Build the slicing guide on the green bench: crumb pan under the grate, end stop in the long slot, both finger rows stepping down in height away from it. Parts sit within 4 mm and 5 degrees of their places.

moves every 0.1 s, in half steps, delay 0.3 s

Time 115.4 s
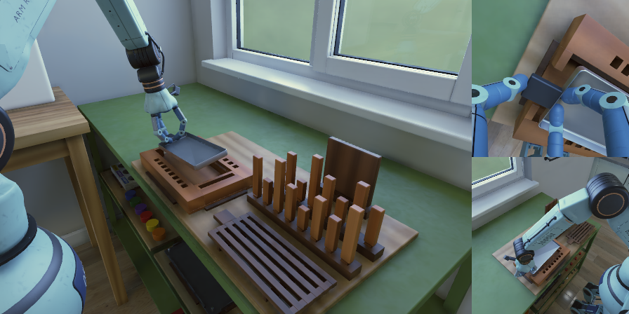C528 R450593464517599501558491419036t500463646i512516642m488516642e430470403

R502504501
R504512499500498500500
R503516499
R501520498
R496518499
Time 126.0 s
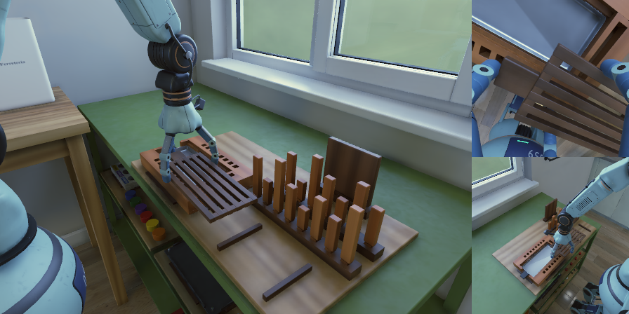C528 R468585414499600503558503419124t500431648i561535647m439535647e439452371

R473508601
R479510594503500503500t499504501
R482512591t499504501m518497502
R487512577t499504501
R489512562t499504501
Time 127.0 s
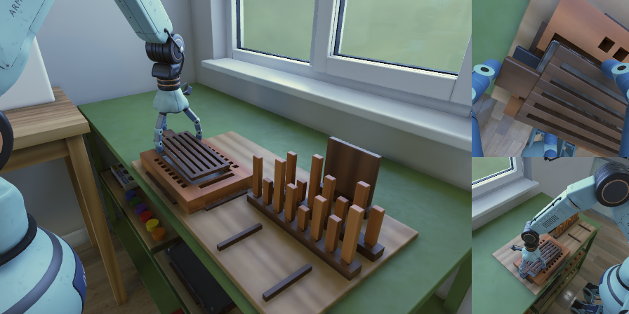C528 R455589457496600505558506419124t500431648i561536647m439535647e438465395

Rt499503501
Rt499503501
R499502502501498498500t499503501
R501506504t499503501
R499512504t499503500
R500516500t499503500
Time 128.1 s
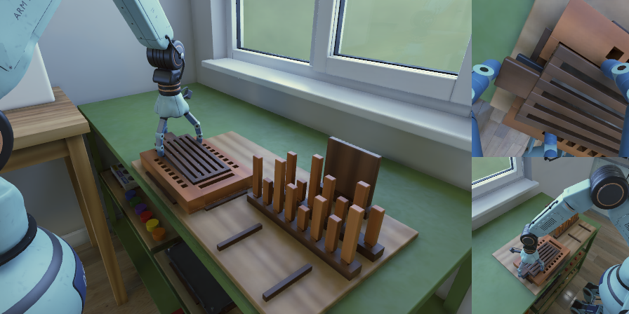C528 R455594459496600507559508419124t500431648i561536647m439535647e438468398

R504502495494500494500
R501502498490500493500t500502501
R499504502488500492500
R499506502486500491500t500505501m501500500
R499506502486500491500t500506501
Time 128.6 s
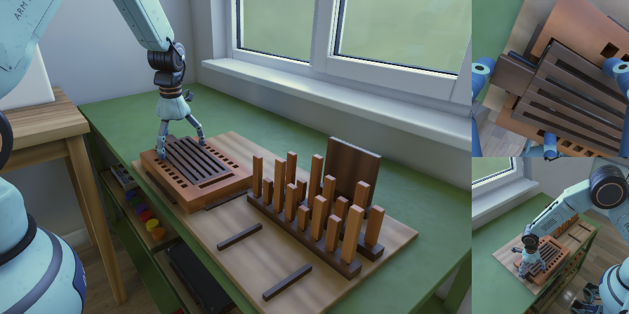C528 R456595457498600505559505419132t500425647i563536647m437536647e439468398

R499504502490500491500
R500502500492500493500t500506502
R501500498495500496500t500507502
R503500499
Rt500508502
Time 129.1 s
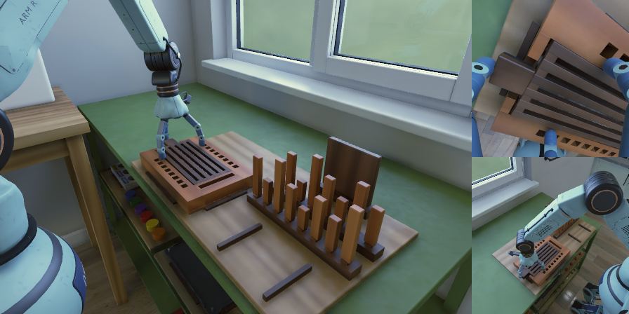C528 R456596457506600493559491419131t500425647i563537647m437536647e436472403

hold
Rt500504502i503502500m497502500
R500498500t500503501i504502500m496502500
R497498501t500502501
Rt500501500m498501500
hold
Rt500499499m499500499
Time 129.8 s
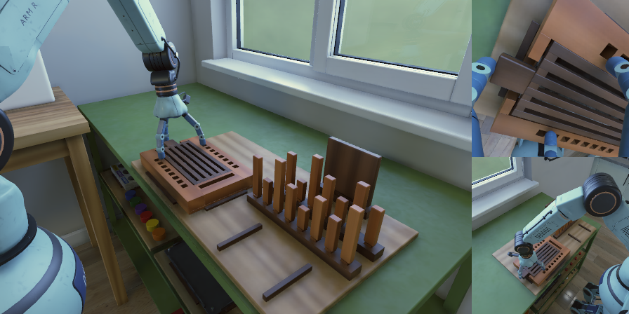C528 R456596458508599491558488420136t500425648i567539647m434538647e436472404

hold
R500498500t500498499
R500488500t500498499
R503478499t500498499
R512470495500494500500
R525466487499488502500t500506500i496498500m506497500
R549464475501480504500t500513500i490494499m511494500
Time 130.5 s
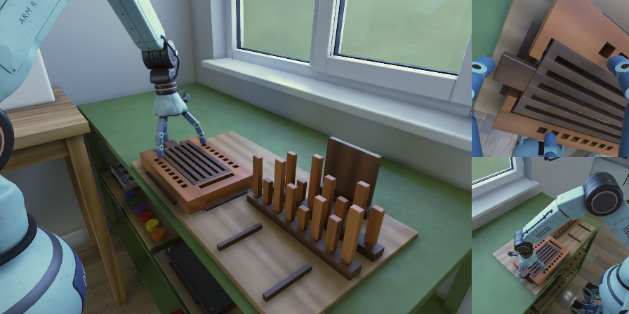C528 R455594458508599491558488420139t500423647i567539647m433539646e436472403

R571466467501472504500m511494500
R585464461501466504500t500508500i491495500m510494500
R590464461501464504500t500504500i490494500m511494500
R588464460500464506500t500504500i489494500m511494500
R590464459498462506500t500505500i490494500m511494500
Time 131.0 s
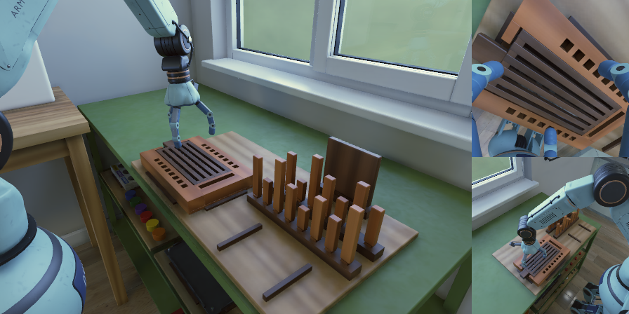C528 R468585452506600493573491432116t500435647i558533646m443533646e439466396

R590466459499464504500t500507500i490494500m511494500
R588468458501464504500t500508500i489494500m510494500
R591466457501464504500t500509500i490494500m510494500
R590466459501464504500t500509500i490494500m510494500
R590468459501464504500t500509500i490494500m510494500
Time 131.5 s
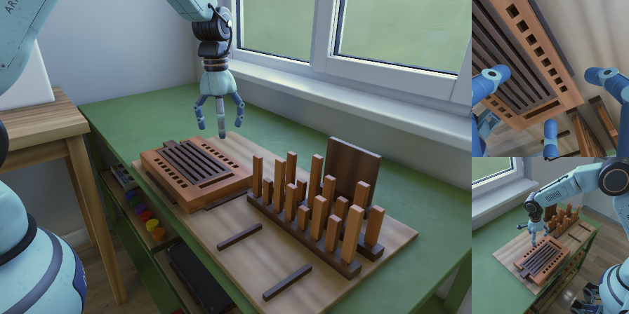C528 R493575440503600495592495461088t500443647i544525647m459524647e447464386

R591470457501464504500t500511500i489494500m510494500
R589478454498464506500t500512500i491495500m504497500
R592484453498462506500t500512500i495498500m504498500
R591492450501464504500t500512500i497498500m502499500
R589496448501464504500t500502499i495497499m506497499
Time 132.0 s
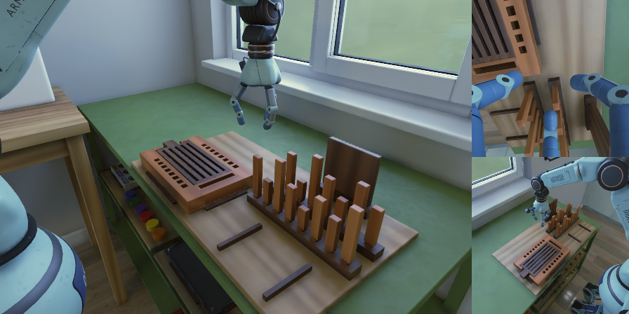C528 R518566429500600497600500495055t500457647i528516647m473516647e457466380

R592500447501464504500t500504500i499499500m501499500
R592502447501464504500t500504499i496498499m504498499
R587506447501464504500t500509498i492495497m508495497
R582508450501466504500t500501500i499500500m501500500
R572510455501470504500t500499501i504502501m497502501
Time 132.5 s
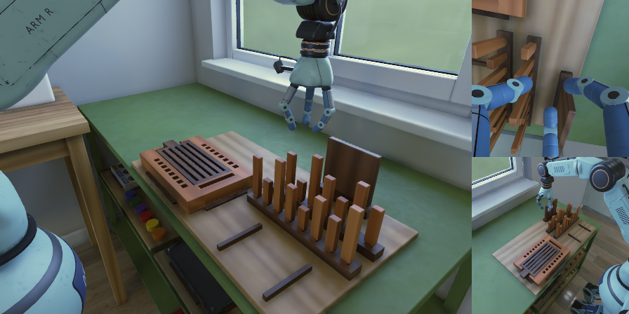C528 R543564414495600497595505529040t500469646i523513646m477513646e471477376

R559510464499476502500m494503502
R543510476500482500500i504502501m496502501
R526508485500488500500
R513506493
hold
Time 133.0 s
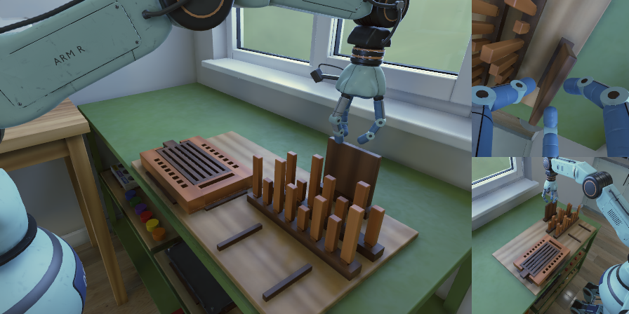C528 R563566402492600496583509555039t500472647i523513646m477513646e486496372

hold
hold
R501510503
R501520503
R501524503
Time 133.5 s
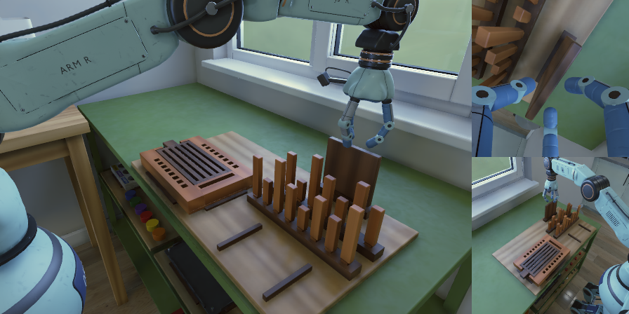C528 R565567401492600496581509558040t500472647i524514647m476514647e489502372

R499522502
R500518500
R500514500
hold
R500502500
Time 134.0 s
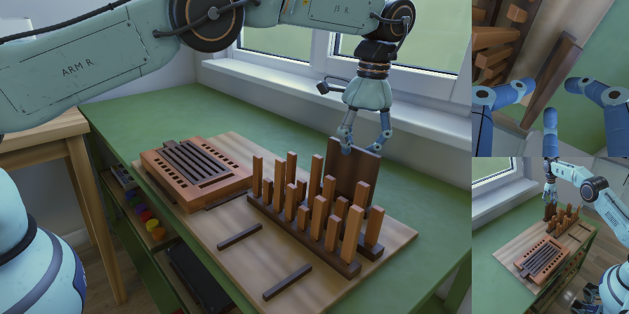C528 R565572402493600495581509558040t500472647i524514647m476514647e490503372

Rt500506500i495497500m505497500
Rt500512500i490494500m510494500
Rt500510500i492496500m508495500
Rt500504499i494497498m505497498
Rt500507496i490494495m510494495
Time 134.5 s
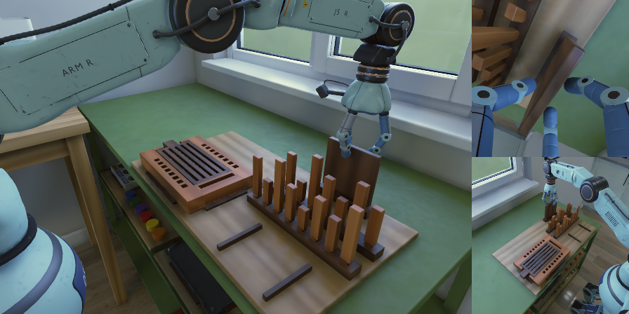C528 R565574402493600495581509558035t500474647i522513647m478513647e490504372

Rt500511495i486492493m514492493
Ri489493494m512493494
R500500500i494494497m506494497
Rt500512495i498494498m501494498
Ri499493498m501493498
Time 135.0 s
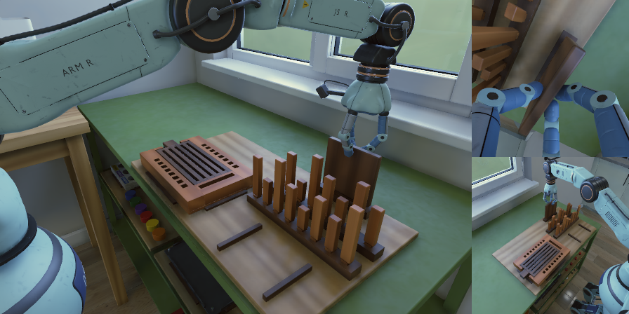C528 R565574402493600496581509558011t500482646i508508643m491508643e490504372

hold
Rt500511495i499492498m500492498
R500492500
R500480500
R497466503500504500500t500510495i495494496m505494496
R492456506499510502500
R485444516499522504500
R476438522500530506500
R469438526500534506500
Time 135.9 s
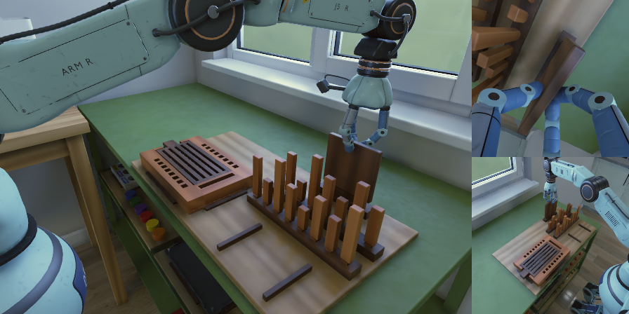C528 R565571402493600496581509557010t500482646i507507643m492507643e489503372

R465438527498536506500
R462440528498534506500
R456444526500534508500
R449448522500536508500
R444454518500536506500
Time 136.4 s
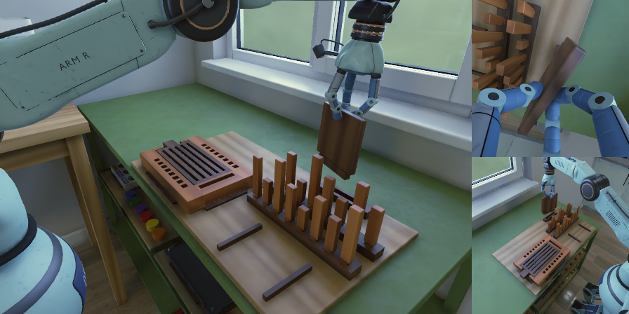C528 R558553408487599498594513532010t500482646i507507643m493507643e487499374

R435464514500534506500
R427474507500534508500
R422486501500536508500
R424496495498536508500
R425504494500534506500
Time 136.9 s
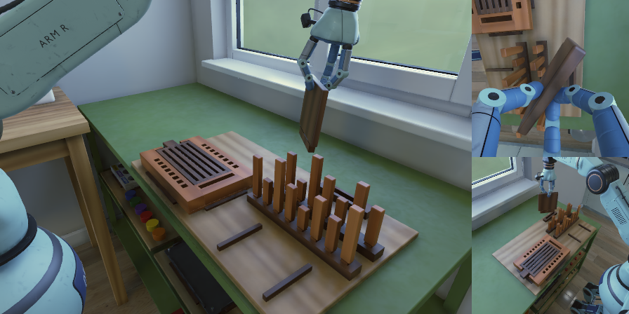C528 R544541414481598503598519500010t500482646i507507643m493507643e478483374

R425510492500534506500
R428518490500534508500
R431526487500534508500
R436536484498534506500
R441542482498534506500
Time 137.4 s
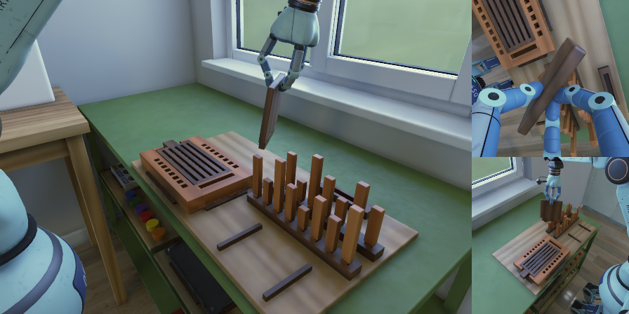C528 R522540413477597510591525467010t500482646i507507643m493507643e461463368

R443546480500536508500
R447550482500536508500
R453550483500532506500
R460544486498526506500
R472534489499520504500
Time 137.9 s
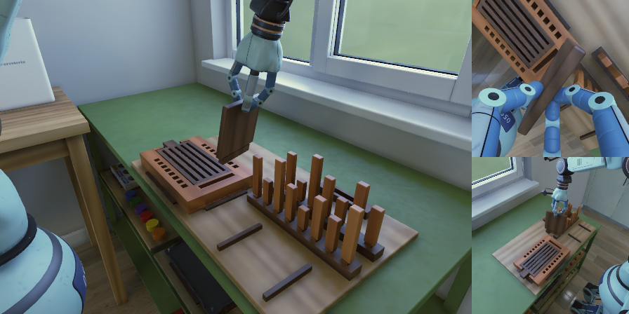C528 R505551409475595517573530439010t500482646i507507643m493507643e450454363

R483522493499514502500
R493510496499508502500
hold
R500500500
hold
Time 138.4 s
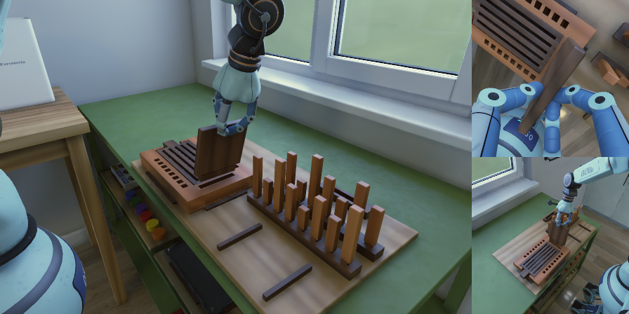C528 R496562406475594522556533424010t500482646i507507643m493507643e447452361

R500500500
R501506498504498501500
R503512499505498504500
R503514499506498502500
R503510499503500499500
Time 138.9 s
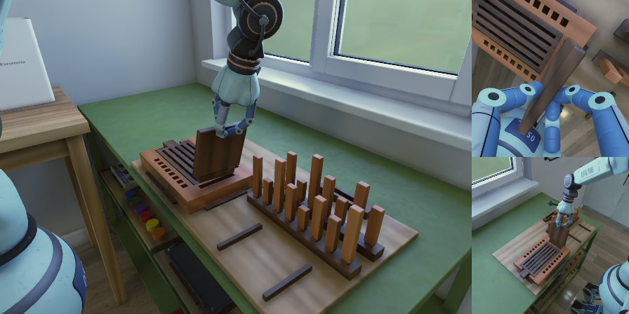C528 R495563405475594523554533423010t500482646i507507643m493507643e448452361

R499506497503502497500
R496504499504502495500
R495502496504502493500
R494502494504502493500
R496502492
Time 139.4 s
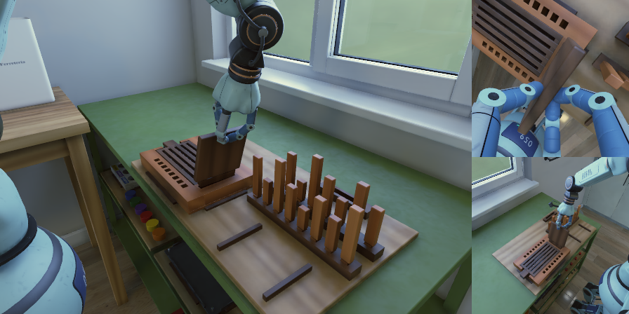C528 R495566405475593526555536424010t500482646i507508643m493507643e449453361

R500502494499500497500
R496500505490500493500
R486498519483500488500
R479502527479500485500
R479508527479500485500
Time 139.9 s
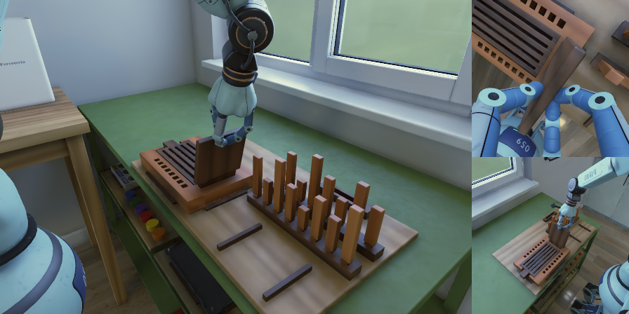C528 R495567404480594527555534424009t500482646i507508643m493507643e447452360

R484514524485500489500
R488520519490500493500
R493514510
hold
hold
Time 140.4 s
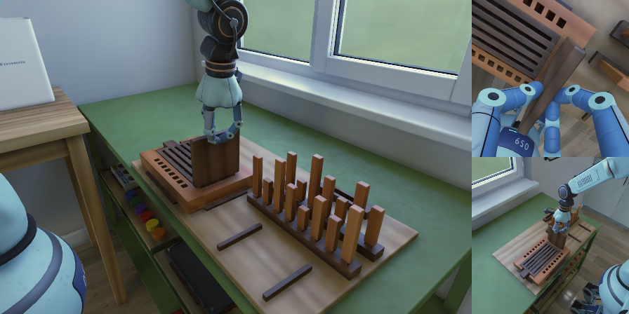C528 R490569410491599512558515420009t500482646i506507643m493507643e442451364

R500502500500500500500t500508497i498495498m503496498
Rt500503499i499498499m501499499
Rt500499500i501501500m499501500
Rt500497500i503502500m497502500
Rt500495499i505502500m495502500
R500500500t500492500i512504503m489504503
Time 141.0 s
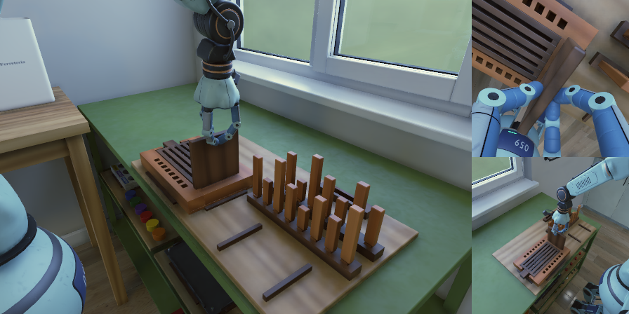C528 R489570411493599510558512420010t500482646i507508643m493508643e442451365

Rt500495500i512504503m489504503
Ri510503503m491503503
R500496500m494501502
R500488500i503501501
R500478500i502500501
